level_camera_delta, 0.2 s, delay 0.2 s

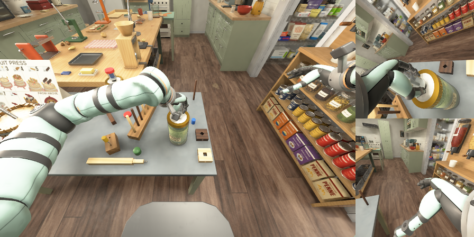R 350 226 336, -49 77 41, 64 0 77, 81, tips 13 -21 96, 18 100 97, 3 101 98. L 4 344 311, 0 100 3, -61 2 -79, 27, tips 14 -18 104, 22 -56 104, 4 -60 105. Base. Head 0 42. Camera 542, 0 77 64, 100 0 0

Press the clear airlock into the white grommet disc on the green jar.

R500500502500500500500t501499500i500501499m501500500 L499504502499500501486t502474492i497511497m501515496 B500500500 E499500
